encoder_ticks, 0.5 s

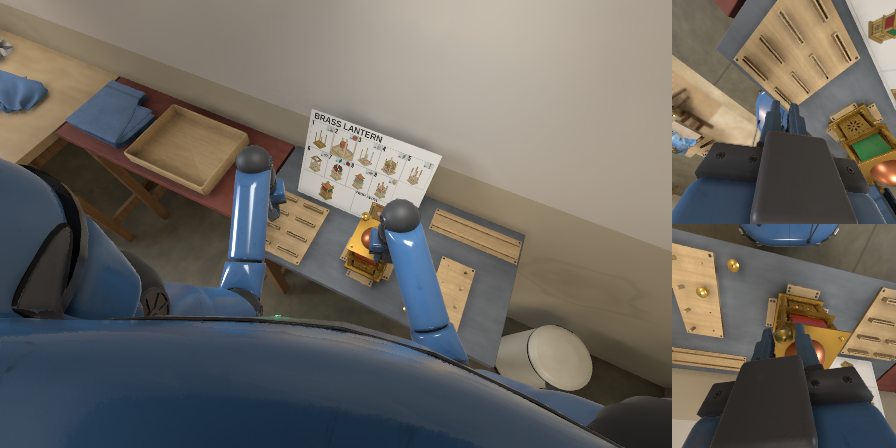R joints -30 2 107 0 -109 -161, 396 -35 191, 0 0 -100, -18 98 0, 31. L joints 13 4 104 0 -108 12, 450 298 189, 0 0 -100, 42 -91 0, 13. Torso joints 823. Base. Camera 91 16 948, 43 12 -89, 26 -97 0
1708,2073,3262,2046,809,219,31,2190,2098,3229,2048,819,2190,13,823,0,0,2048

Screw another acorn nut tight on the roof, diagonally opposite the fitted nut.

1708,2074,3261,2047,809,225,0,2191,2098,3229,2048,819,2190,13,823,0,0,2048
